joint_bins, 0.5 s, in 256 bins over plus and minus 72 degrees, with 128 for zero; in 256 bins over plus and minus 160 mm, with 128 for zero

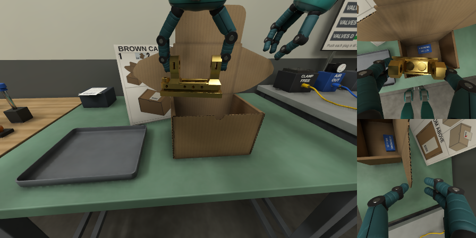R joints 76 54 -34 75 -102 90 -154, 626 -249 250, 31 27 -91, 94 3 33, 32, tips 0 -25 146, 12 24 147, -12 24 147. L joints 94 32 -60 98 -110 98 -15, 495 -15 227, 34 -3 -94, -11 -99 0, 96, tips 0 58 146, 12 -55 147, -12 -55 147. Torso joints 475. Base. Head 3 29. Camera 199 4 254, 88 4 -48, 5 -100 0

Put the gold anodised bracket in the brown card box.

128 128 128 128 128 128 128 64 128 128 128 128 128 128 128 128 128 134 109 123 107 123 131 149 163 128 130 129 128 127 129 128 127 128 128 128 128 128 128 128
